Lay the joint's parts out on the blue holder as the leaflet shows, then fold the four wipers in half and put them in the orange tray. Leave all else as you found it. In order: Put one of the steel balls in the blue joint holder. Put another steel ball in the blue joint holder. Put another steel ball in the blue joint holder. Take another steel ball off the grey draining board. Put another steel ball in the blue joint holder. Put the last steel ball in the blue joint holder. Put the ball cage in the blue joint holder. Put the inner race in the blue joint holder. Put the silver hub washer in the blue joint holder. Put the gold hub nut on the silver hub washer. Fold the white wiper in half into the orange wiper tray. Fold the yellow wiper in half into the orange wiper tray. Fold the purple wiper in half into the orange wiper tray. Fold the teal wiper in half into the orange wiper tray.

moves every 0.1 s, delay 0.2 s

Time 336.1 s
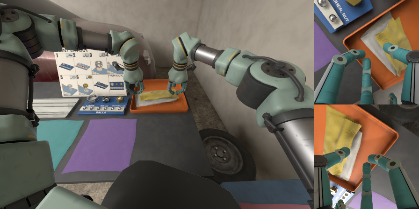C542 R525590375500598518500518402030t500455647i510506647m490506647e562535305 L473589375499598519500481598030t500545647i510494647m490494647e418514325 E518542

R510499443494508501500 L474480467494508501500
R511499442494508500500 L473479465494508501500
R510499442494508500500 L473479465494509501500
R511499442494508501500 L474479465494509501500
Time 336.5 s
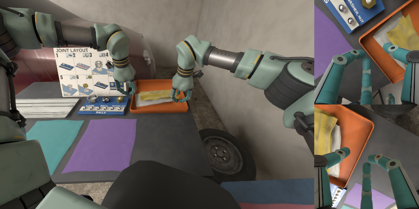C542 R528590358500599513491513401030t500455647i510506647m490506647e578534301 L465583365500599513508487599030t500545647i510494647m490494647e409511319 E518542

R511499442494508501500 L474479466494509501500
R511499442493508501500 L474479467494508501500e477499480
R510499446494507501500 L476481469494507501500
R509499451494506500500 L480484473495506501500
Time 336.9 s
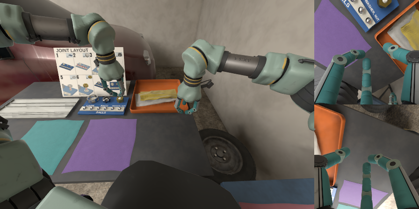C542 R532590339500600507482507402030t500455647i510506647m490506647e589533297 L456576354501600507518493598030t500545647i510494647m490494647e400509311 E518542

R507500460496505500500 L484487478496505501500
R506499470496504500500 L488490483496504501500
R504499481 L493493489
hold
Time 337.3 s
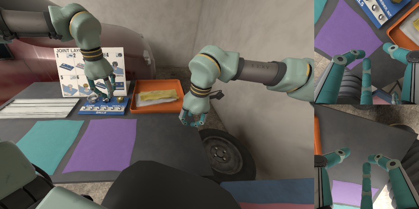C542 R534591323500600502475502403030t500455647i510506647m490506647e597534293 L449572346500600502525498597030t500545647i510494647m490494647e392509305 E518542

hold
hold
hold
hold
hold
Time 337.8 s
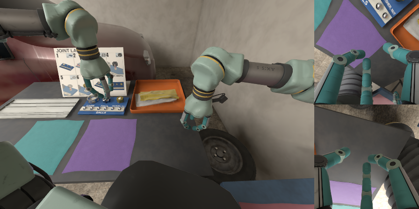C542 R535591320500600500474500404030t500455647i510506647m490506647e599534292 L448571344500600499526501597030t500545647i510494647m490494647e391509303 E518542

R500499500
hold
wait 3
B500500504
B500500517
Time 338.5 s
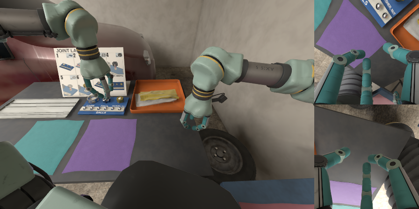C542 R534591320500600500474500404030t500455647i510506647m490506647e599534293 L448571344500600499526501597030t500545647i510494647m490494647e391509303 E518542

B500500536
B500500552
B500500561
B500500564
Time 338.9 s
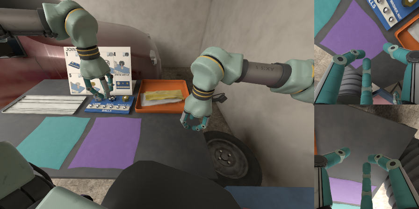C542 R534591320500600500474500404030t500455647i510506647m490506647e598534293 L448571344499600499526501597030t500545647i510494647m490494647e390509303 E518542

B500500560
B500500550
B500500535
B500500516
